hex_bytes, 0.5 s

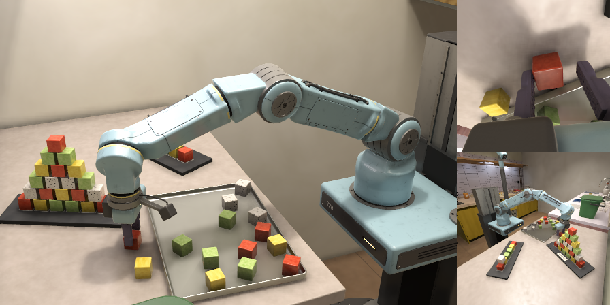R -204 633 869, -1 100 0, 10 0 99, 47. Base. Camera 1543, 0 45 89, 100 0 0

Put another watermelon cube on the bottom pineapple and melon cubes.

80180B8018007FF81C969800800800
